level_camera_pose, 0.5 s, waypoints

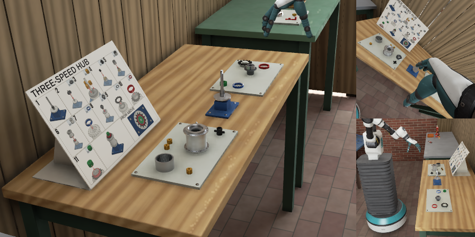R 279 423 1337, 0 100 0, -94 0 33, 96, tips 15 -12 123, 21 106 124, 4 106 125, -13 107 122, -28 104 102. Base. Camera 735, -3 45 89, 100 6 0
R570606584500600500406500533096t500500500i500500500m500500500r500500500l500500500 B500500500

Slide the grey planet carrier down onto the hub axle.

B514540598
